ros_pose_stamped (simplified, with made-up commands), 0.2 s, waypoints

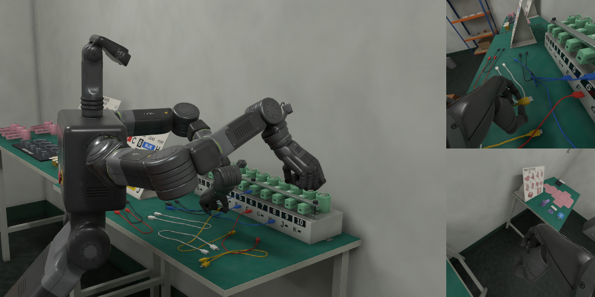R 473 -430 323, 14 25 -96, 65 -75 -10, 11, tips 17 29 106, 17 66 108, 6 43 74, -10 40 65, -21 39 60. L 439 116 69, 34 22 -91, 55 -84 0, 4, tips 18 -33 106, 18 -60 108, 6 -45 65, -10 -42 58, -22 -41 52. Base. Camera -180 -1666 776, 32 91 -25, 94 -33 1
right_pose: {position: {x: 0.4730, y: -0.4303, z: 0.3228}, orientation: {x: -0.929, y: -0.339, z: -0.112, w: 0.095}}
right_gripper: {position: 0.0107}
right_thumb: {thumb_x: 0.0171, thumb_y: 0.0287, thumb_z: 0.1065}
right_index: {index_x: 0.0174, index_y: 0.0656, index_z: 0.1079}
right_middle: {middle_x: 0.0060, middle_y: 0.0433, middle_z: 0.0739}
right_ring: {ring_x: -0.0096, ring_y: 0.0402, ring_z: 0.0654}
right_little: {little_x: -0.0209, little_y: 0.0388, little_z: 0.0596}
left_pose: {position: {x: 0.4393, y: 0.1164, z: 0.0691}, orientation: {x: -0.937, y: -0.279, z: -0.200, w: 0.060}}
left_gripper: {position: 0.0044}
left_thumb: {thumb_x: 0.0177, thumb_y: -0.0328, thumb_z: 0.1060}
left_index: {index_x: 0.0184, index_y: -0.0598, index_z: 0.1081}
left_middle: {middle_x: 0.0063, middle_y: -0.0446, middle_z: 0.0655}
left_ring: {ring_x: -0.0097, ring_y: -0.0418, ring_z: 0.0582}
left_little: {little_x: -0.0220, little_y: -0.0413, little_z: 0.0525}
base: {forward: 0.0000, left: 0.0000, turn_left: 0.000}

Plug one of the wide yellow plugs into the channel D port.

right_pose: {position: {x: 0.4727, y: -0.4305, z: 0.3228}, orientation: {x: -0.931, y: -0.334, z: -0.111, w: 0.095}}
right_thumb: {thumb_x: 0.0172, thumb_y: 0.0285, thumb_z: 0.1059}
right_index: {index_x: 0.0172, index_y: 0.0653, index_z: 0.1078}
right_middle: {middle_x: 0.0059, middle_y: 0.0437, middle_z: 0.0736}
right_ring: {ring_x: -0.0096, ring_y: 0.0402, ring_z: 0.0650}
right_little: {little_x: -0.0206, little_y: 0.0388, little_z: 0.0596}
left_pose: {position: {x: 0.4595, y: 0.1812, z: 0.1261}, orientation: {x: -0.949, y: -0.238, z: -0.199, w: 0.057}}
left_gripper: {position: 0.0015}
left_thumb: {thumb_x: 0.0178, thumb_y: -0.0339, thumb_z: 0.1050}
left_index: {index_x: 0.0191, index_y: -0.0558, index_z: 0.1060}
left_middle: {middle_x: 0.0068, middle_y: -0.0450, middle_z: 0.0648}
left_ring: {ring_x: -0.0098, ring_y: -0.0419, ring_z: 0.0583}
left_little: {little_x: -0.0210, little_y: -0.0403, little_z: 0.0534}
base: {forward: -0.0006, left: 0.0002, turn_left: -0.001}
